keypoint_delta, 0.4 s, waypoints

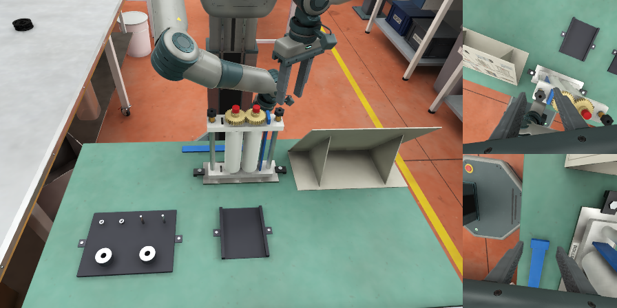R 103 791 794, -20 98 -1, 5 0 -100, 66. L 175 478 654, 0 100 1, -83 0 -55, 54. Base. Camera 1602, 3 74 67, 100 -4 0

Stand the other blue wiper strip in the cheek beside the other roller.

R502535500499501500500501500 L500500500
